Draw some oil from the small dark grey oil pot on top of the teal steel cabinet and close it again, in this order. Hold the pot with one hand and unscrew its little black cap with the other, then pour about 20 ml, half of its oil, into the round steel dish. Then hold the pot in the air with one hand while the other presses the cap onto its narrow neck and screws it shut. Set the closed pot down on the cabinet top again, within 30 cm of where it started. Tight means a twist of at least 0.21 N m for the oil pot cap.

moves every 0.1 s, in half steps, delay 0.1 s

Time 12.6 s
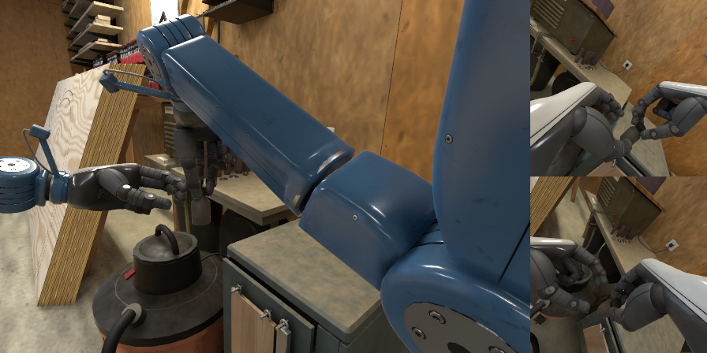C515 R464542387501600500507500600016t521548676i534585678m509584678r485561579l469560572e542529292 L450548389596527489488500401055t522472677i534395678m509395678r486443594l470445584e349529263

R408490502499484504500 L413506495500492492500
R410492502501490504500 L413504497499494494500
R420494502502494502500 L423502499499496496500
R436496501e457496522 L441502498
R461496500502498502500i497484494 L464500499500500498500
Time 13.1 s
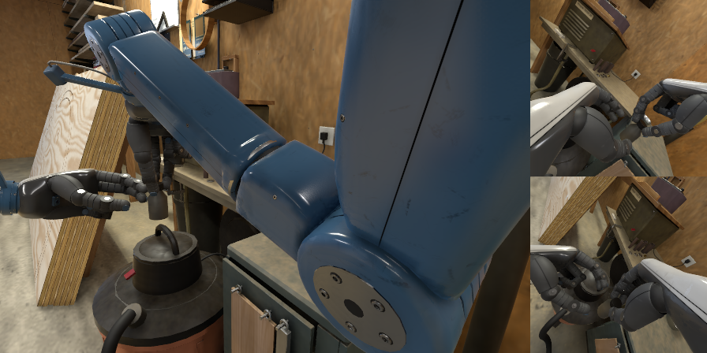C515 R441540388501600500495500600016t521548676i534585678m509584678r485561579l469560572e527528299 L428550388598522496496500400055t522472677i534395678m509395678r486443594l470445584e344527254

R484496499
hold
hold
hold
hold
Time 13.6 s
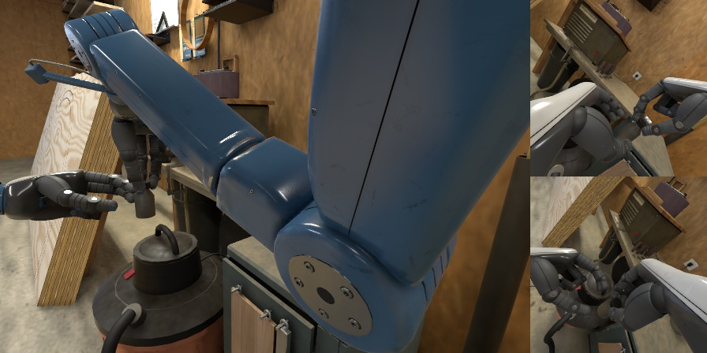C515 R436540388500600500494500600016t521547676i534585678m509584678r485561579l469560572e524527301 L423550388598521496496500400055t522472677i534395678m509395678r486443594l470445584e343526253

hold
R502498498
R504498499 L504496499
hold
hold
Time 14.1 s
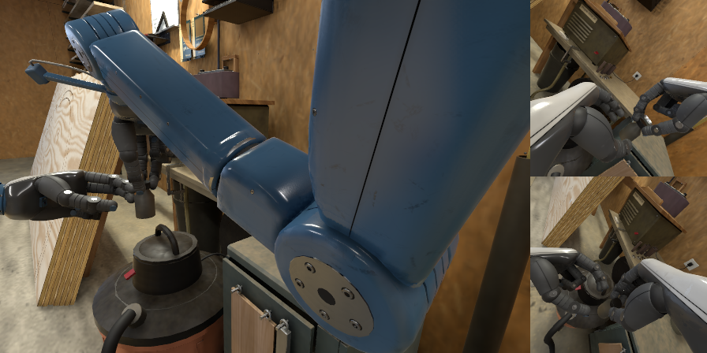C515 R436540388500600500494500600016t521547676i534585678m509584678r485561579l469560572e524527301 L423550388598521496496500400055t522472677i534395678m509395678r486443594l470445584e343526253

hold
L519500498t500498500i500502500m500501500
L539502498498500500500t500497500i500501500
L551504498t500492499i500503500m500503500r500500498l500500498
L547504497t500499500i500501500m500499500r499500500l500500501
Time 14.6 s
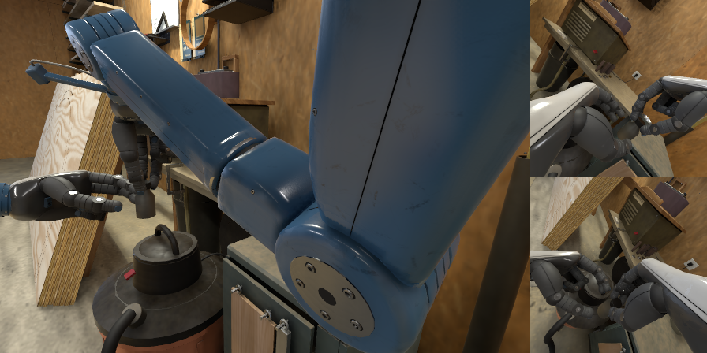C515 R436540388500600500494500600016t521547676i534585678m509584678r485561579l469560572e524527301 L427550388598520495496499400053t522470677i533396678m509396678r486443594l470445584e345527254

Rt505529489 L539504498m500501500l500500501
L527502497r500500501
L515502497
L507500497t500501500
hold
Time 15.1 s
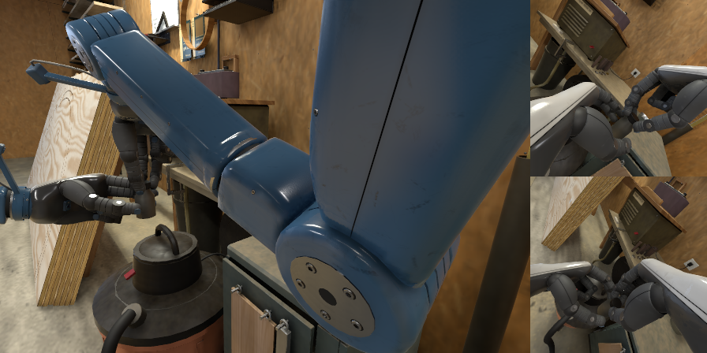C515 R436540388500600500494500600016t522547676i534585678m509583678r485561579l469560572e524527301 L435552388598520495496499400050t521469677i533398678m509397678r486443594l470445585e349529255

Lt500498500i500502500m500501500
Lt500494500i500505500m500504500
Lm500504500
Lt500495500i500505500m500504500
Lt500496500i500505500m500504500
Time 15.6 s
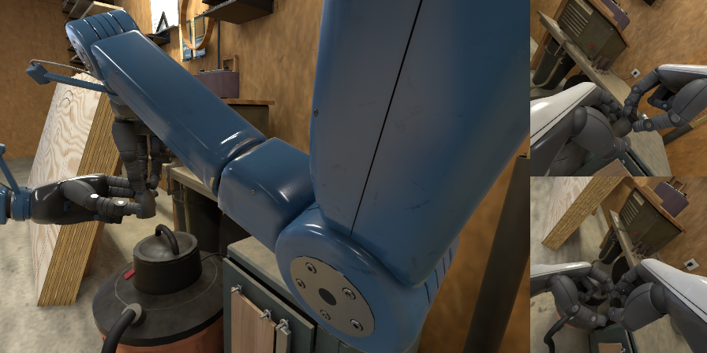C515 R436540388500600500494500600016t522547676i534585678m509583678r485561579l469560572e524527301 L436552388598520496496499400042t522465677i533402678m509401678r486443594l470445585e349529255

Lt500496500i500505500m500504500
Lt499500500i500500499m500504500
Li500499499m500504500
Rt503529489i496483494m499487494 Lt501487497i499507499m500504499r500500498l500500499
Lt502474493i499513497m500509496r500500496l501500496
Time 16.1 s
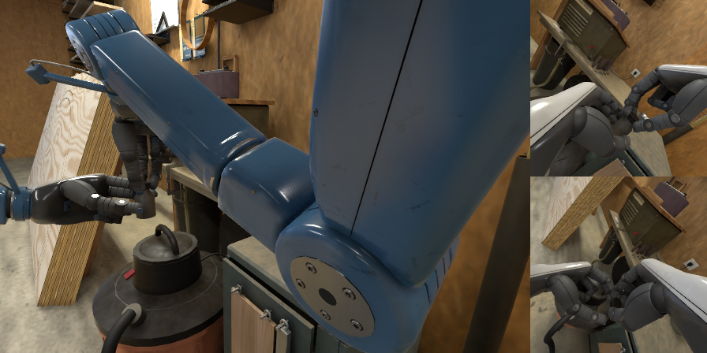C515 R436540388500600500494500600016t523547676i534585678m509583678r485561579l469560572e524527301 L436552388598520496496499400038t521463677i534404678m509405678r486443594l470445585e349529255

R502496498 Lt503466489i498518496m500513494r500500496
Lm499514494r500500496l501499496
Lr500500496l501499496
Lr500500496
Lr500499496l500499497
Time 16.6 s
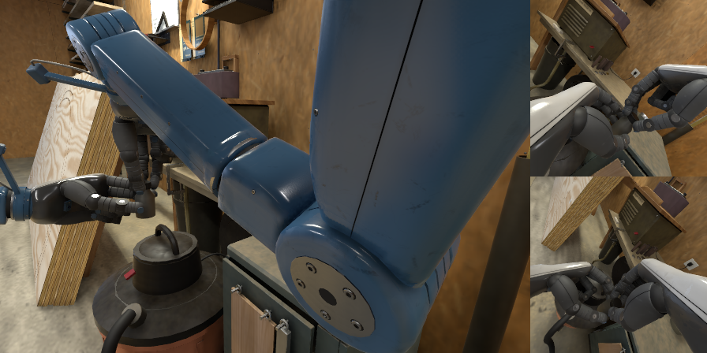C515 R436540388500600500494500600016t523548676i533586678m508583678r485561579l469560572e524527301 L436552388598520496496499400033t521460676i534405678m509406677r486443589l470444580e349529254

Lr500499496l500499497
Rt502529489
Lr499499496l500499497
R502498498t501515496i499491497m500493497
Rt501500500i500499500m500499500
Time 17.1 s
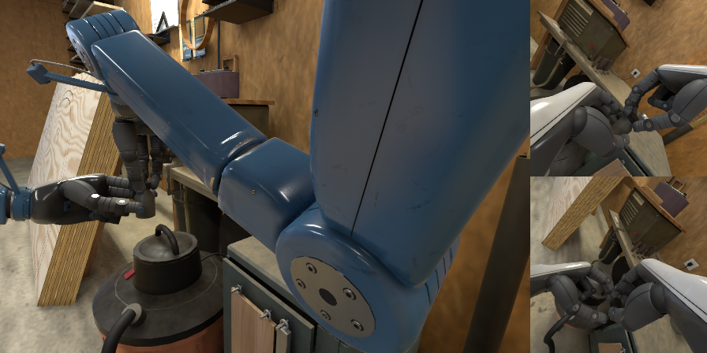C515 R436540388500600500494500600016t522548676i533586678m508583678r485561579l469560572e524527301 L436552388598520496496499400033t521460676i534405678m508406677r486442582l470442575e349529254

Rt500499500i500501500m500501500 Li498518495m500514495r500498499l500499499
hold
Rt500501500i500501500m500501500
Rt500500499i500501500m500501500 Lt504469490r499498499
Rt500496500i500505500m500505500r500500501l500500501
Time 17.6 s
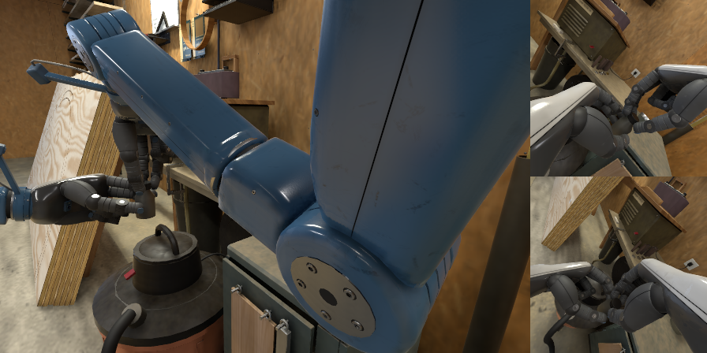C515 R436540388500600500494500600021t523545677i534587678m508585678r485561579l469560572e524527301 L436552388598520496496499400033t521460676i534406678m509405678r486440580l469441573e349529254

Rt499491499i500509499m500512499r501496504l500500504
Rt499489500i500509500m501512500r500497509l501497507
Rt499494500r500499506l502495506
Rr500500504l501498506
Rr500500503l501498504
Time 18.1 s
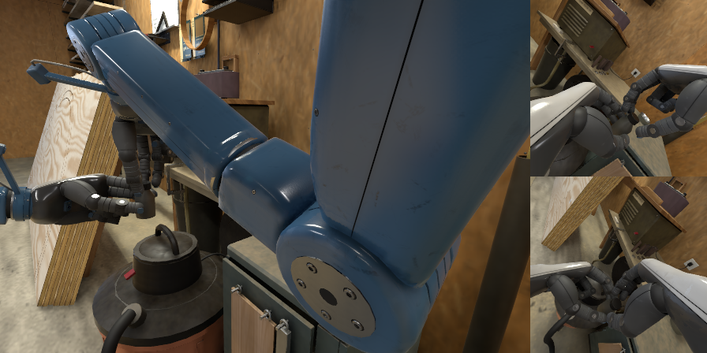C515 R436540388500600500494500600042t521534676i534597678m509598678r486557587l469556579e524527301 L436552388598520496496499400033t521460676i534406678m509406678r485439580l469441572e349529254

R503492496499496504500t500497501i500503500m500503500l501500503 Lt505469490
R504482499498488512500t500494501i500507500m500506500r500500503l501500503e527496506 L502498498499500496500
R510470502495480524500t500494500m500506500r500500503e565484519 L505500497500500492500
R517462506491472535500r500500503e598474528 L507502497500500488500
R523464509485468544500r500500502e596476518 L509502498501500486500
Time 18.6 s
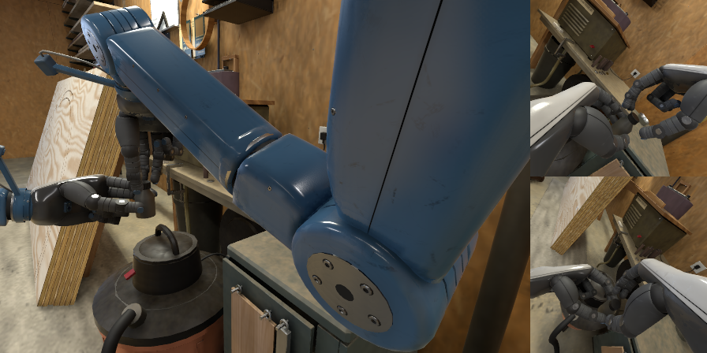C515 R436538388495600499489500599051t521530677i534603678m509603678r486557591l470555584e530526302 L436552388598518495496498400033t521460676i534406678m509406678r485439580l469441572e350529254

R522474511478468549500e575484501 L508500500501500484500
R522486515474474550500 L506500499499500484500
R523500517472478549500 L506502499499500484500
R523512517473486543500 L507502497499500484500
R522518513476494536500 L507500497501500486500
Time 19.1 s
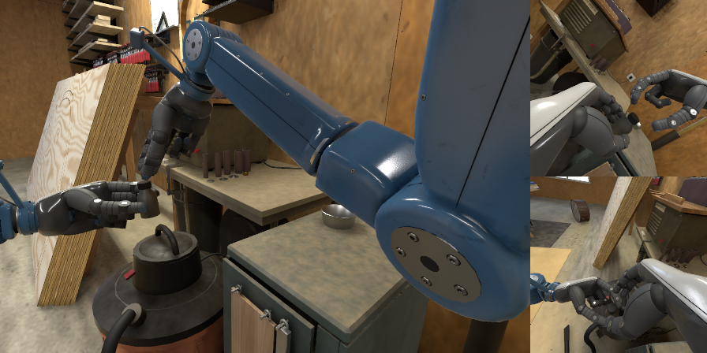C515 R439533390460588474460508591056t521528676i534605678m509605678r486557593l470555585e547522304 L437552388600504496496499400033t521460676i534406678m509406678r485439580l469441572e359532254

R515514507485500525500
L502498498501500496500t506469490i497518494
L500498498
R500498498500500500500
hold
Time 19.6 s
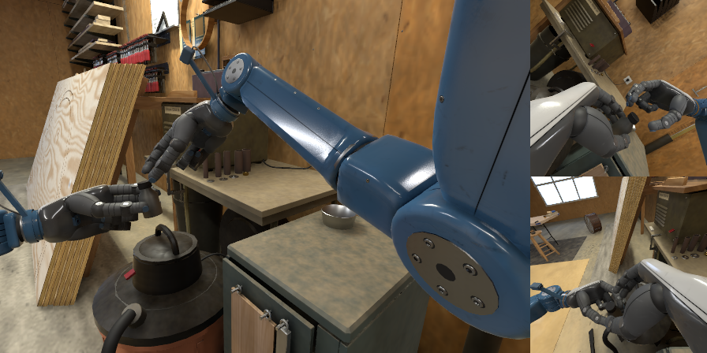C515 R441535391446576463455511589056t521528676i534605678m509605678r486557593l470555585e549523301 L438552388600497496496500400033t522460676i534406678m509406677r485439580l469441572e364533254

hold
hold
hold
hold
R498498498
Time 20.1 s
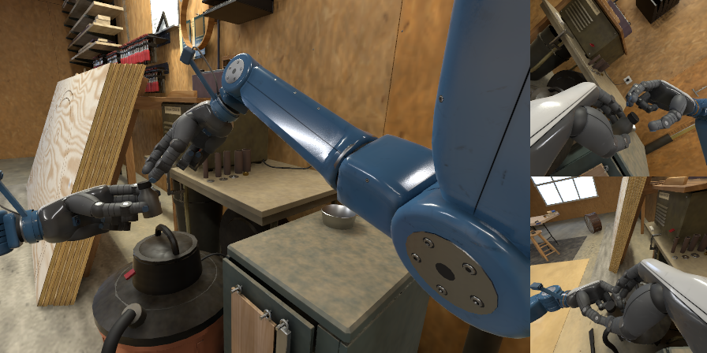C515 R441535392446576463455512589056t521528676i534605678m509605678r486557593l470555585e549523301 L438552388600497496496500400033t523460676i534406678m509406677r485439580l469441572e364533254

hold
R498498498
hold
hold
R491512492t500503500i500496500m500496500 L502498498502500498500
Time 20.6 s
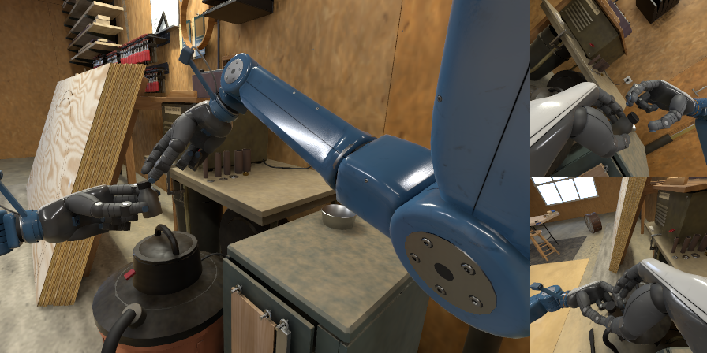C515 R441535391446576463455512589056t521528676i534605678m509605678r486557593l470555585e549523301 L438552388600497496496500400033t523460676i534406678m509406677r485439580l469441572e364533254

R482526488t500505500i500494500m500495500 L504498501503498495500
R478528485m500495500 L504498501503498495500
R486518489t500504500i500495500m500495500
R493510493t500503500i500497500
Rt500503500
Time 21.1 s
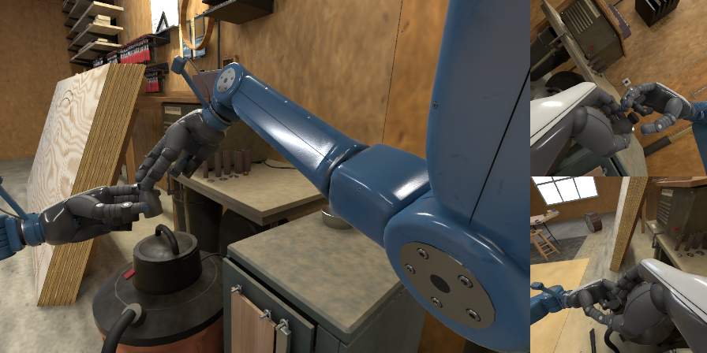C515 R437539390446576463455511589044t522533676i534598678m509599678r486557593l470555585e547524299 L438552388600495497497502400033t523460676i534406678m509406677r485439580l469441572e366534254

Rt500504499i500497499m500498499l500500499 Lt503469490m499513495
Rt499500500i500498500m500500501l500500499
Rt500502500i500495500m500497501l501500500 L500496498
Rt500502501m500497501l500500501
Rt500504500i500495500m500496500
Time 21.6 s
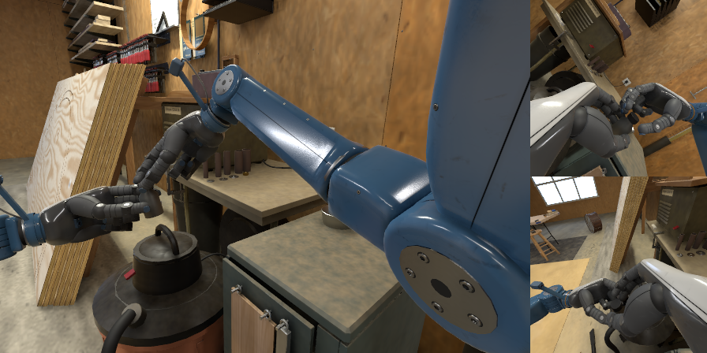C515 R437540389446576463455511589037t521536676i534594678m509594678r486557593l470555584e547525299 L438552388600494497497501400033t522460676i533406678m509406677r485439580l469441572e367534254

Rt500504500i500495500m500495500
Rt500505500i500495500l501500500
Ri500495500m500495500
Rt500504500i500495500m500495500
Rt500501500i500499500m500499500
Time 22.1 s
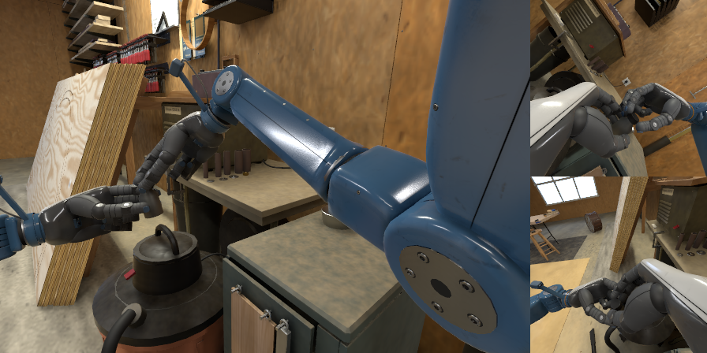C515 R437540389446576463455511589024t522542677i534586678m509588678r486557594l470555585e547525299 L438552388600494496496502400033t522460676i534406678m509406677r485439580l469441572e366534254

Rt501512497i499495498m499495498r500500498l500500498
Rt502524493i498489496m499490495r500500496l500500496
Rt503532489i497484494m499485493r500500496l501500496
Rt503530489r500500496l501501496
Rt503530489i497483494m499483493r500500496l501501496
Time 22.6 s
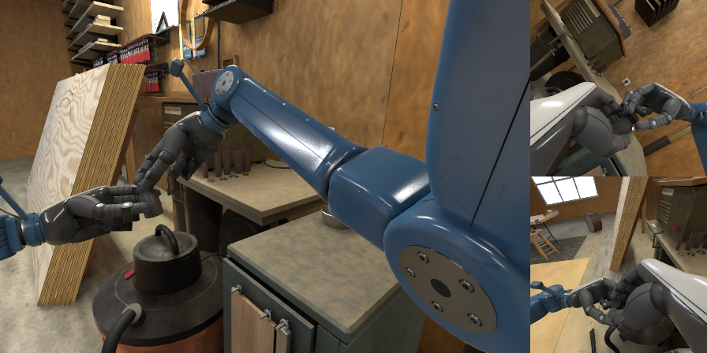C515 R437540389446576463455511589019t521546676i534585678m509587678r486557590l470556581e547525299 L438552388600494496496502400033t522460676i534406678m509406677r485439580l469441572e366534254

Rr500501496
Rr500501496l500501497
Rr500501496l500501497
hold
Rr499501497l500501497
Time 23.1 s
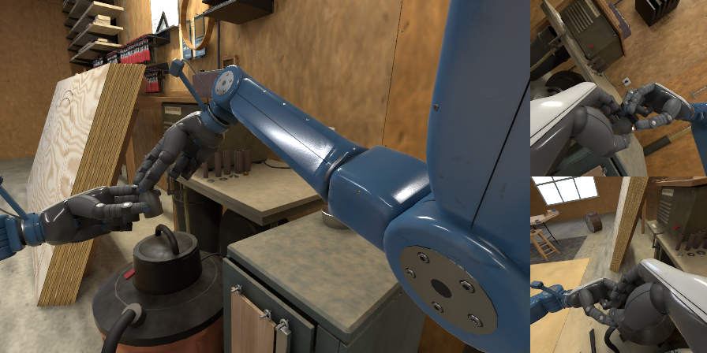C515 R437540389446576463455511589018t521546676i534584678m509587678r486558584l470557576e547525298 L438552388600494496496501400033t522460677i534406678m509406677r485439580l469441572e366534254

hold
R502500498498498500500r499502498l500501498 L500496500502502500500
R500500500496492499500 L500496500502506500500
R500498500496488499500 L500496502502510500500
R500498502496486499500r500502499l500501499 L499496504504510499500
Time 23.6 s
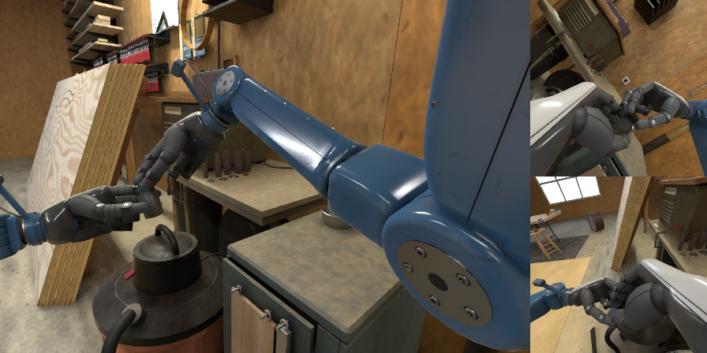C515 R437540389447575461452512587018t522546676i534584678m508586678r486560580l469559573e547524300 L438552388600495494494502400033t523460677i533405678m508407677r485439580l469441572e366534255

R500498500496486501500 L499496504504510499500
R500500500496486501500 L500496502504512501500
R498500498496486501500 L500496502504512501500t500468490i498519495m500511496
R498498500494484499500 L499496504504512501500
R498498498494484499500 L500496502504512499500
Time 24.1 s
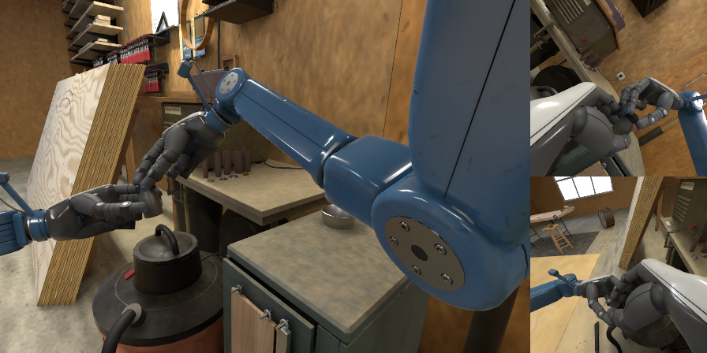C515 R437541390452574453442513580018t524545676i534583678m508585677r486561580l468560572e546522306 L439552388599494485485504401033t524462677i533406678m509408677r485439580l469441572e364533262

R498498498494484499500 L500496502504512501500
R498498498496484501500t499531489m500486494 L500496502504512501500
R498498500494484501500 L499496504506512501500i498517494m500508497
R500498500494484501500 L499496504506512499500
R500498500494484499500t497532488i497485495m499488495 L499496504506512499500
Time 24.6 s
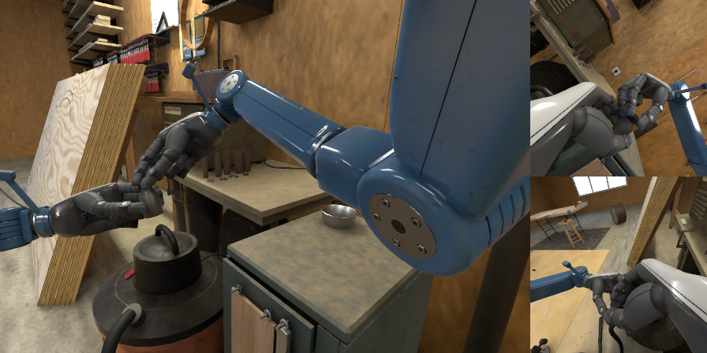C515 R436541390459573445433516572018t525545677i534583678m509584676r486561580l468560572e544519312 L439552389597495476476506403033t524463677i534407677m509409676r485439580l469441572e362533268

R500498498494484499500 L498496502504512501500t498466489i498516495
R498498498494484501500 L497496504504514501500
R500498498496488501500 L500496502504512501500
R500498498
Rt496532488i497486495
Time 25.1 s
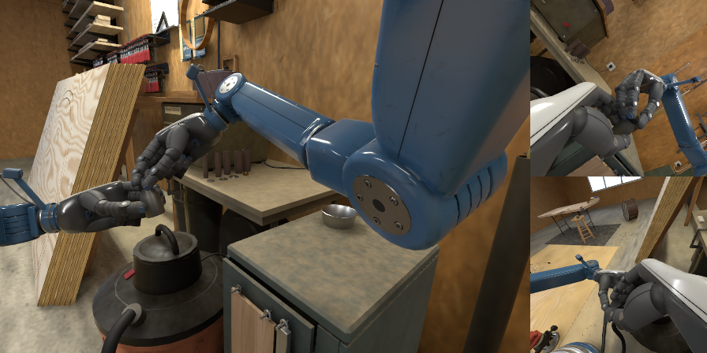C515 R437541390465571439425517564017t525545677i534582678m508583676r486561580l468560572e542516318 L439552389594495467468508406032t522461677i533407677m509409676r485439580l469441572e361532275

R501496496498498500500
hold
R500498498
R500500500496494499500t495532488e498488520 L500498498502504498500
R500498500496490499500e500480531 L500498500504508499500
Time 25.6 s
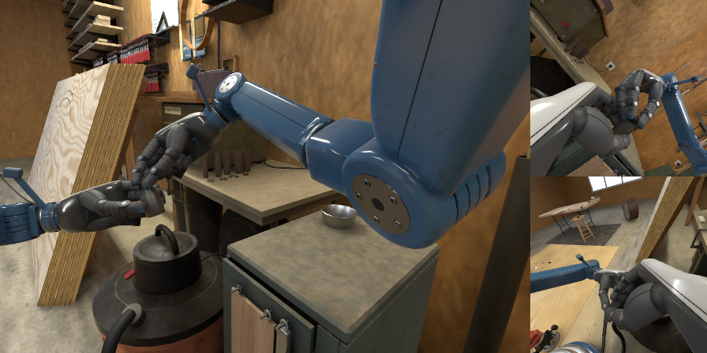C515 R436541390465571439425518564017t525545677i534582678m508583676r486561580l468560572e542516318 L438552389594496467468508406032t522461677i533407677m509409676r485439580l469441572e361532275

R500498500496486499500t494532488m501489496e503474537 L502496500504510499500
R500498500496486499500 L502496500504510501500
R502498500496488499500e494478531 L502496500504510501500
R500498500496488501500m500490497 L502496500504510501500
R500498500496488501500 L502496500504512501500
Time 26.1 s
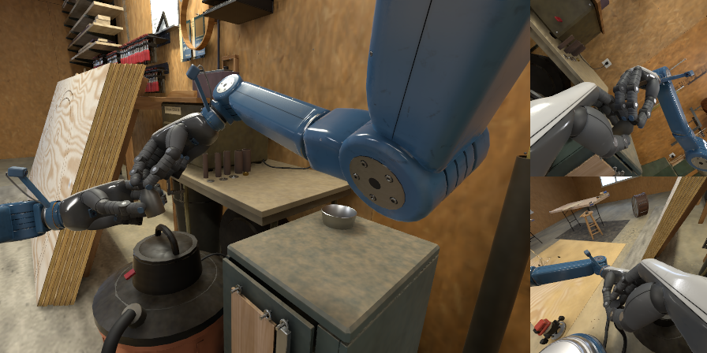C515 R436541390471570434420520556017t524544677i534582678m509583676r486561580l468560572e542511325 L438552389592496462462509408032t521461677i533407677m509408676r485439580l469441572e361531280

R500498498496488501500 L502496500504510501500
R500496498498492500500
R500498498t493533487m499492497 L500498498502504500500
hold
Li498517495m500508498
